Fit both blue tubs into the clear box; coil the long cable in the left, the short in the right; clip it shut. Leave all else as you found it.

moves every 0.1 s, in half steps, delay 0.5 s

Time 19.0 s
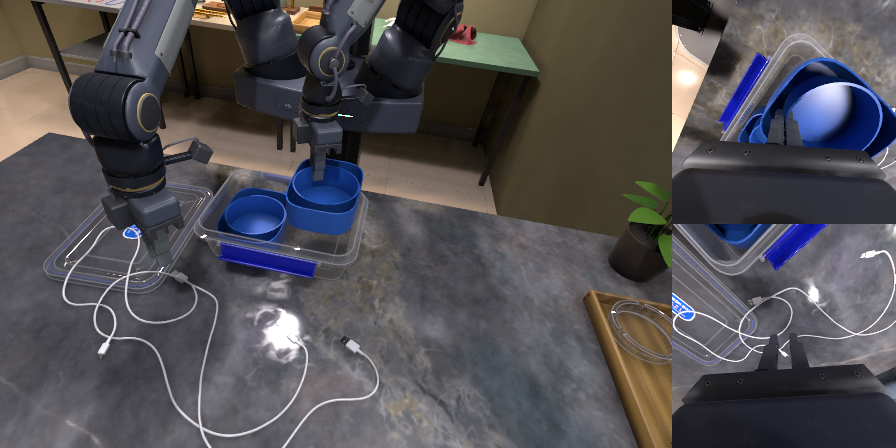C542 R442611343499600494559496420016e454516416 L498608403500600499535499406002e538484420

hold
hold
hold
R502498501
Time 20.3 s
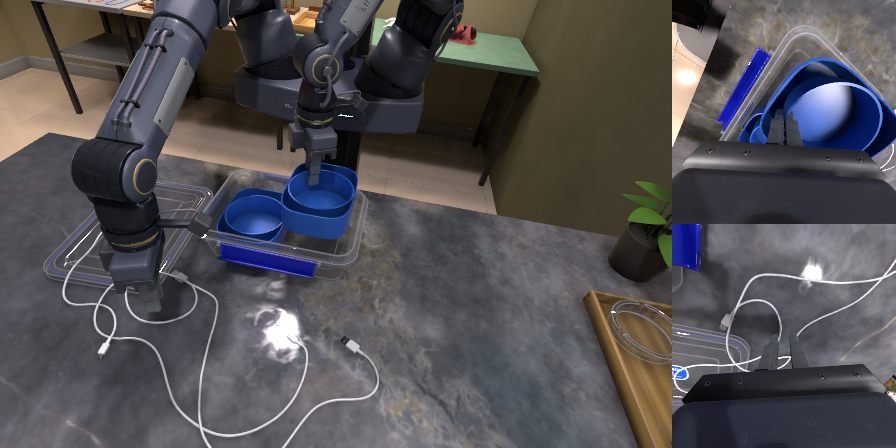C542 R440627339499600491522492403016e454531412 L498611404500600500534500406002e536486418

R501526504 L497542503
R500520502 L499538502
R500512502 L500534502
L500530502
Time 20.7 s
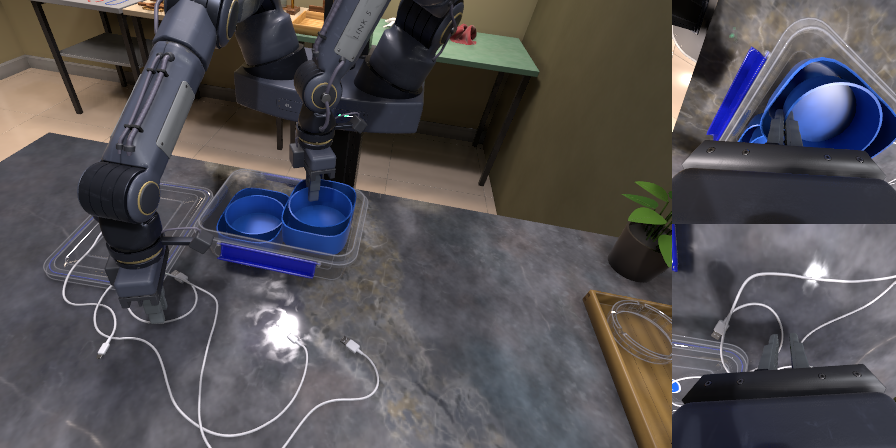C542 R440636339500600493520493402016e453539411 L498622404500600500533500406002e530493414

R500504502 L500518500
hold
R500504502500500500500
hold
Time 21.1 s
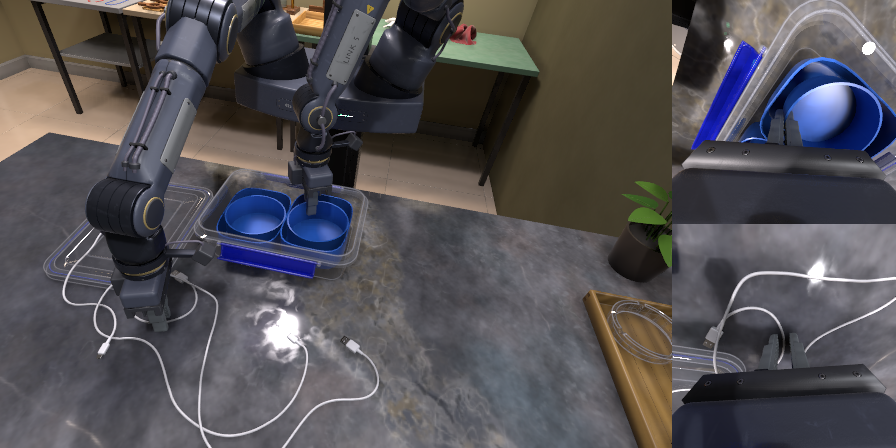C542 R440640339499600493519493402016e453543411 L497631404500600500533500406002e524499412

hold
R500504502500500500484 L502502501500500500514
hold
R500504502498500500500
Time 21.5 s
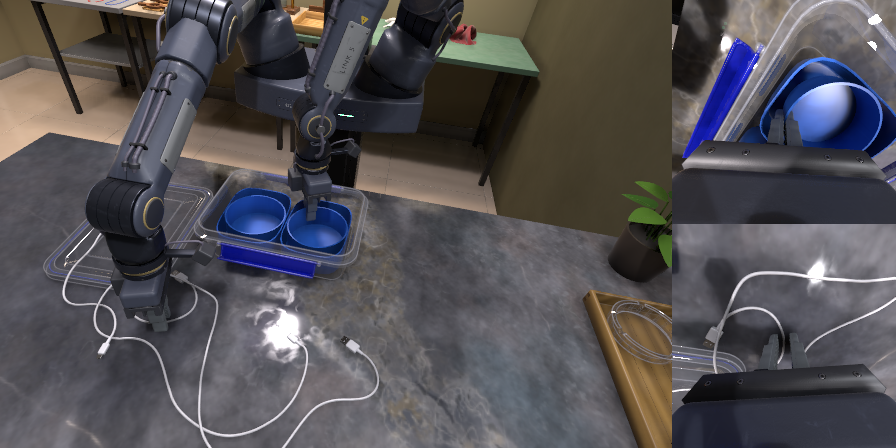C542 R440640339500600493519494402016e452543411 L497633404500600500533500406002e522501411

hold
L500500502
hold
hold
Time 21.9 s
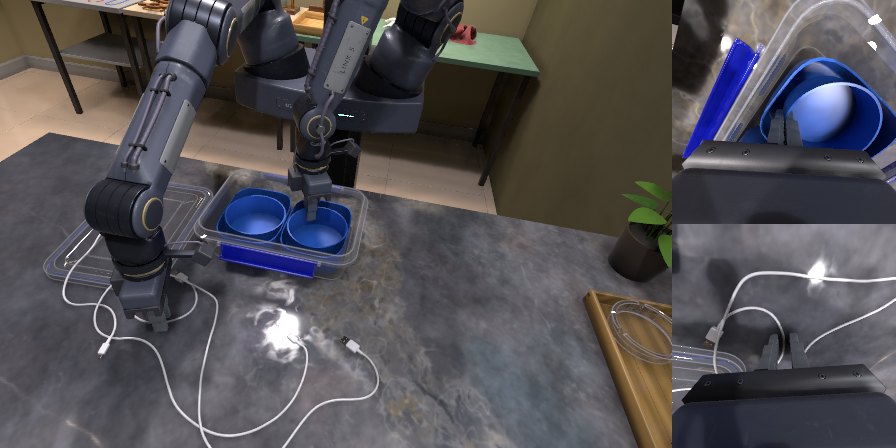C542 R440640339500600494519494402016e452544411 L497633404500600500533500406002e522501411

hold
hold
hold
L500494500
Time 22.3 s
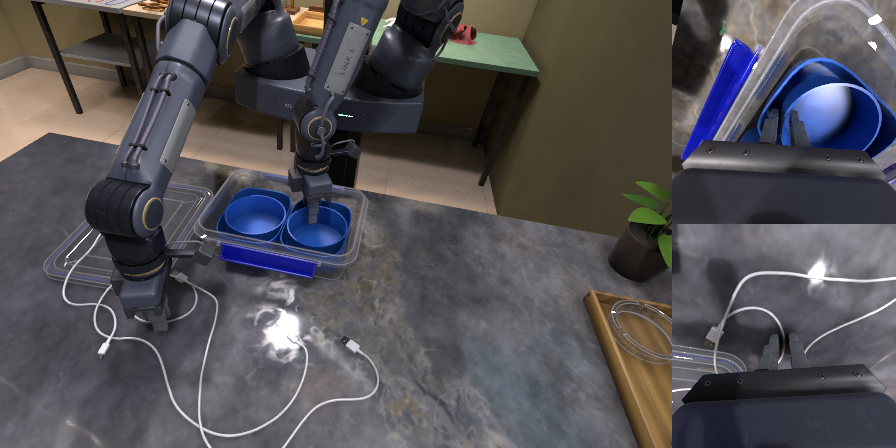C542 R439640339500600494519494402003e452543411 L498634404500600500533500406016e522501411

L500474500
R500500500 L500450502
R491486498 L500424502
R482470500 L503408497500502500500
R474456502 L508408473500516500500
R474450504 L518424444500532500500
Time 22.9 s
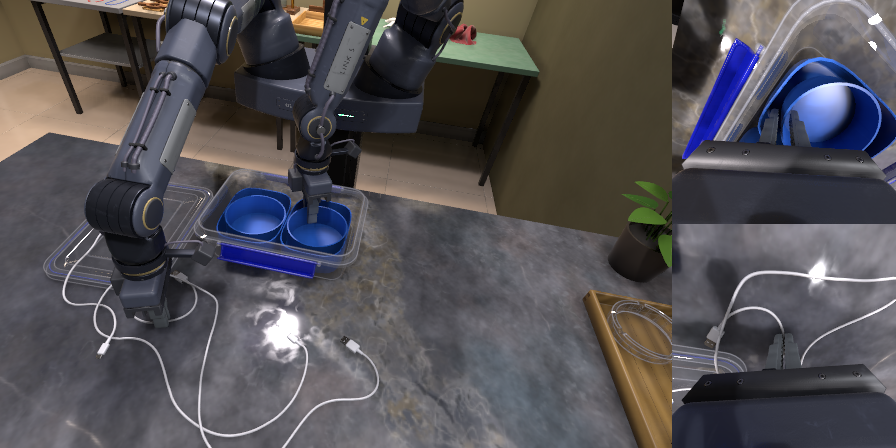C542 R440640339500600494519494402003e452543411 L497633404500600500533500406016e524499412

R473444506 L526456412500540500500
R473438508 L532486392502542500500
R470428513e496448507 L535498379500542500500
R471424515 L535500379500542500500
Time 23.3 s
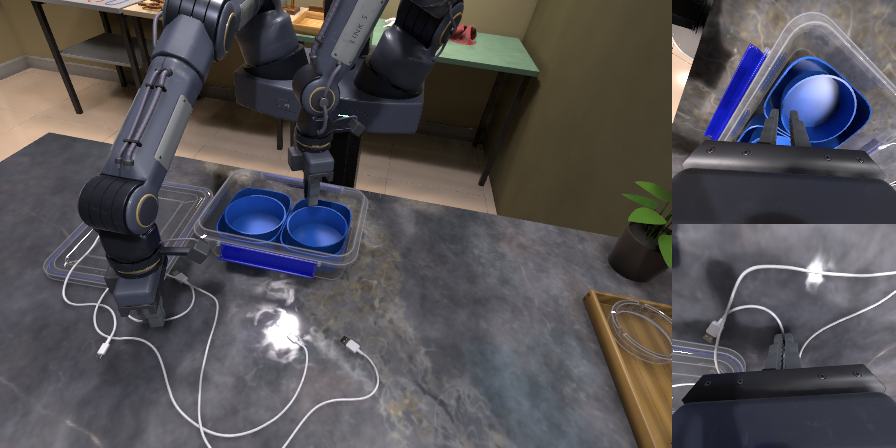C542 R437636339500600493519493402003e451539411 L498616403500600500532500405016e536488416

R471418517 L535500379498542500500
R471420517 L536500381498542500500
R477436516 L534500383498540500500
R482454510 L534502383500540500500
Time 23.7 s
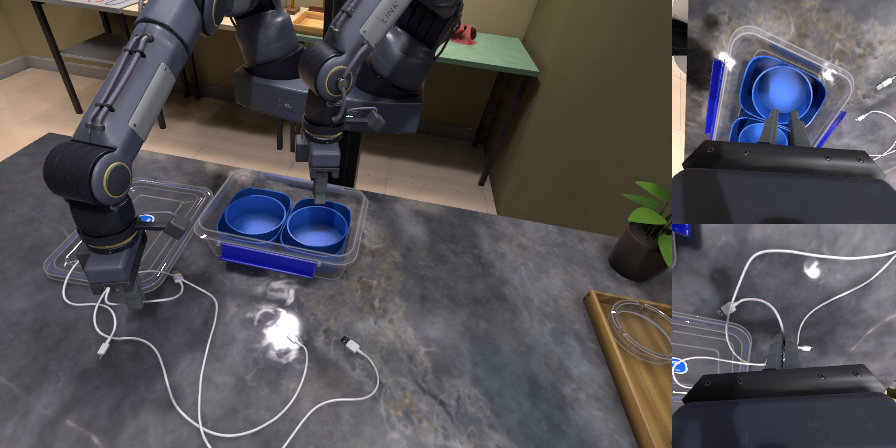C542 R431624340500600493519493402003e449528413 L503608383500600501503501400016e550493409

R489474507 L532514390500542500500
L526530408498540500500
L516554439498534500500
L508568471498524500500
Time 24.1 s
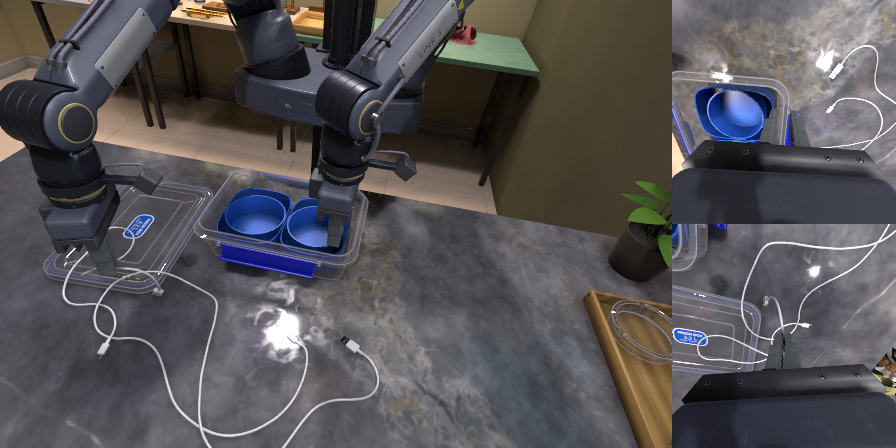C542 R425607343500600493519493402003e447516416 L511608356500600501473501404016e556506401

L502566491498512500500
L500550498
L500526500
L500508502498500499500
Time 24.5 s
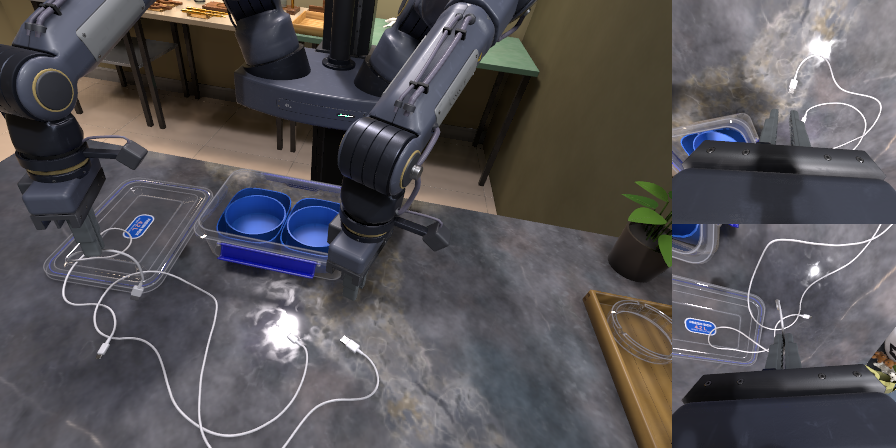C542 R423603344499600493519493402003e446514417 L517613334500600501446501416016e555524394

hold
hold
hold
hold
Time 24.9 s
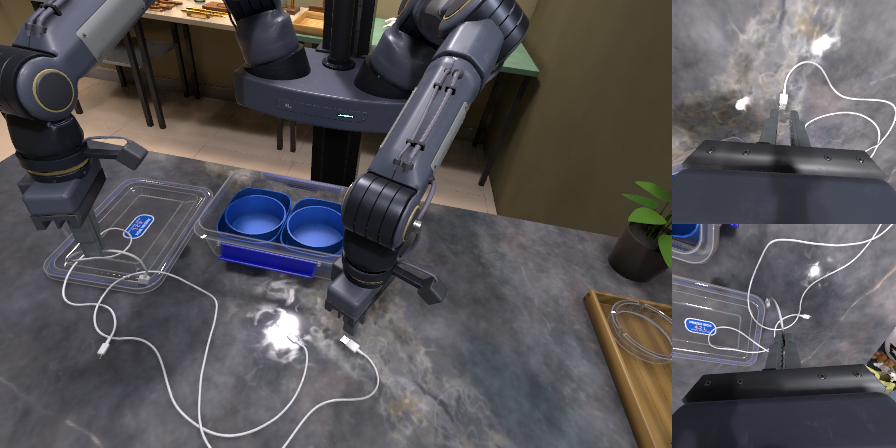C542 R423603344499600493519493402003e446514417 L518626332500600501439501421016e553532392

hold
hold
hold
hold
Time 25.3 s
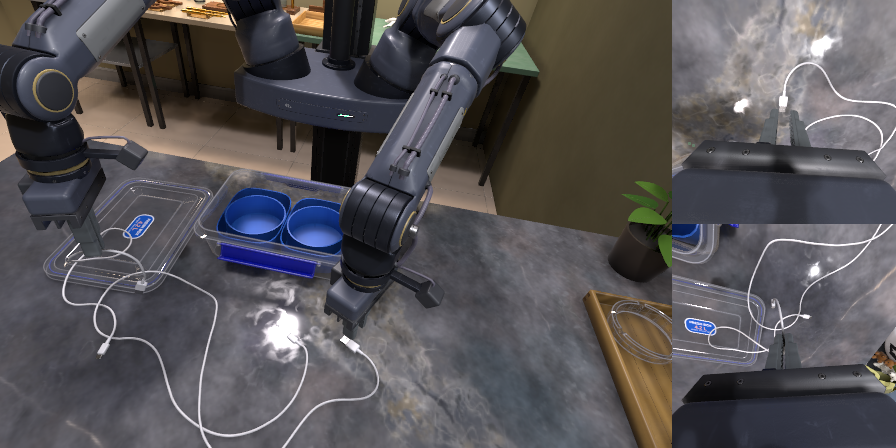C542 R423603344499600493519493402003e446514417 L518626332500600500439501421016e553532392

hold
hold
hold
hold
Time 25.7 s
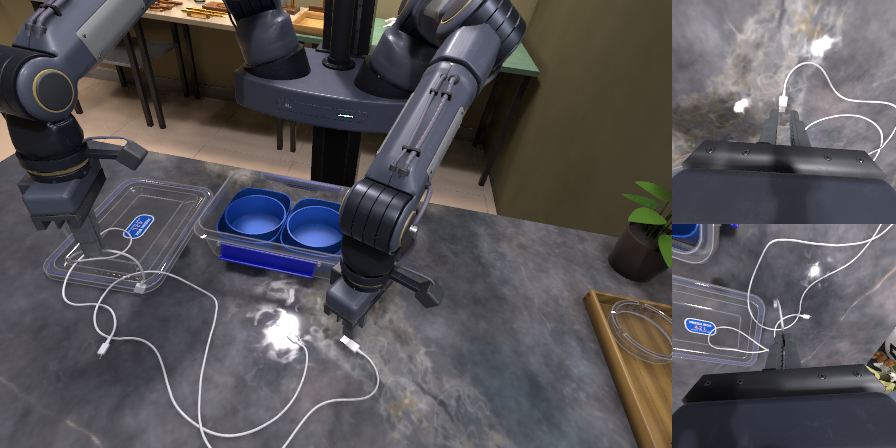C542 R423603344499600493519493402003e446514417 L518626332500600500439501421016e553532392

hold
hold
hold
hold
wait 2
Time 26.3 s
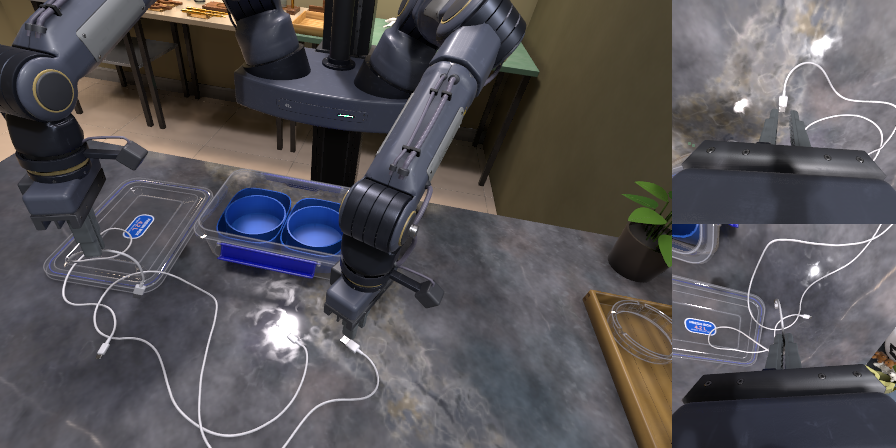C542 R423603344499600493519493402003e446514417 L518626332500600500439501421016e553532392

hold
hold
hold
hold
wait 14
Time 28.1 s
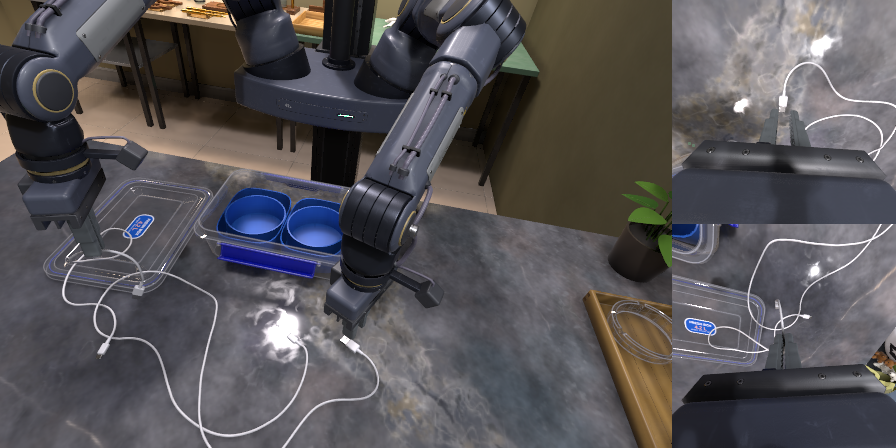C542 R423603344499600493519493402003e446514417 L518626332500600500439501421016e553532392

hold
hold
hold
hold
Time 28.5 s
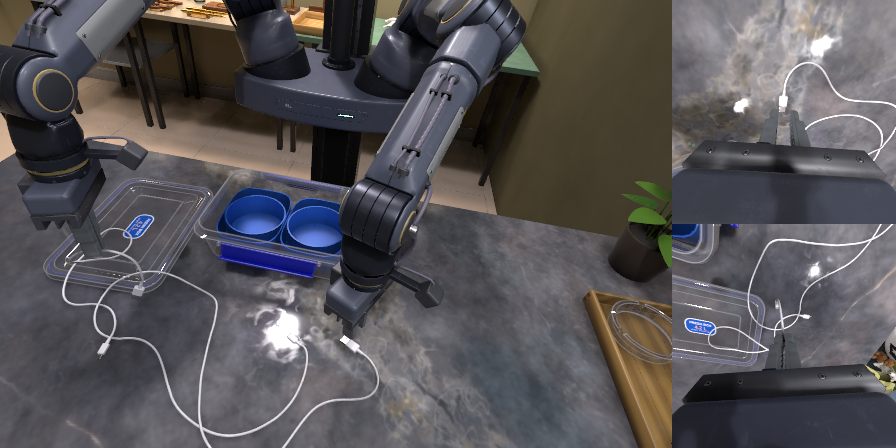C542 R423603344499600493519493402003e446514417 L518626332500600500439501421016e553532392

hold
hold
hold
L500518502500502500512
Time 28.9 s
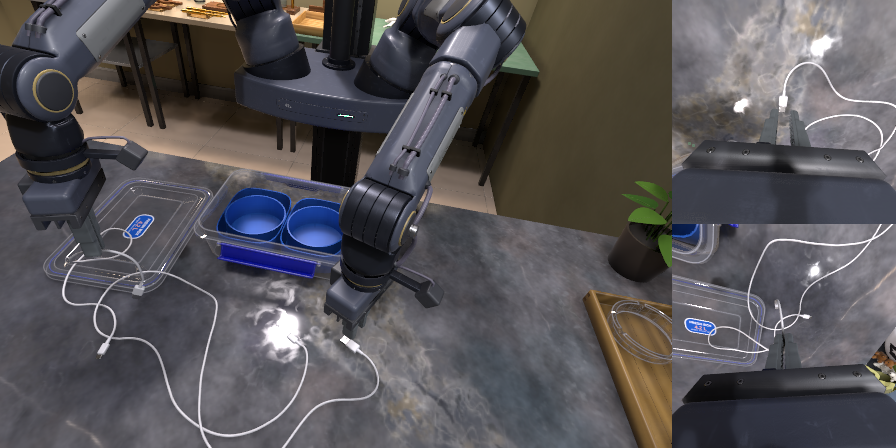C542 R423603344499600493519493402003e446514417 L518626332500600500439501421016e553532392

L502536501499504502500
R500498502 L505548503499506502500
L504546501
L500542502500502500500
L500530502
L500516502
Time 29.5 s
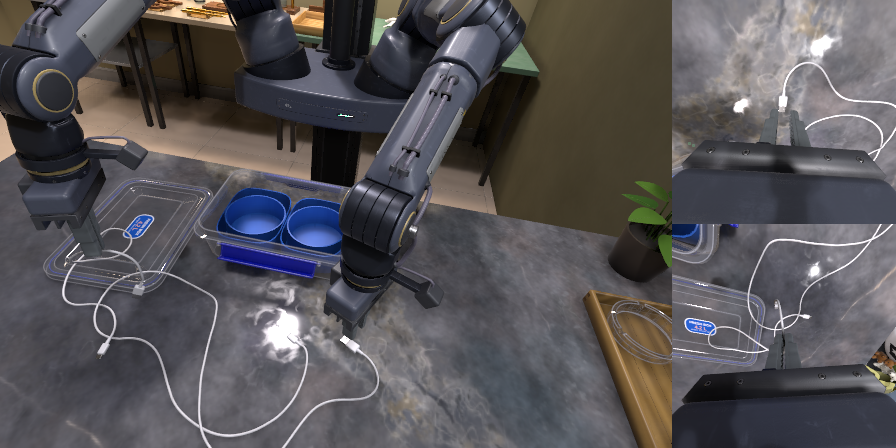C542 R423603344499600493519493402003e446514417 L518629332500600501438501421016e553534392

hold
hold
L500498502500500500472
hold
